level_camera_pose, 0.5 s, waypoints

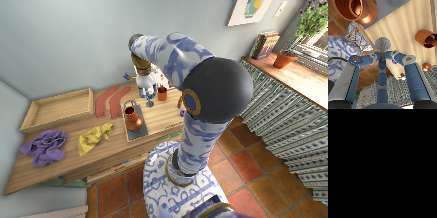R -81 422 407, 1 100 2, 63 -2 78, 7, tips 0 -11 146, 11 6 146, -9 5 147. Base. Camera 713, 0 80 60, 100 0 0
R480605352501600502563498578007t500500500i500500500m500500500 B500500500

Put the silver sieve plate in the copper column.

R456595340501600501563499578000t500508496i489494494m511493493
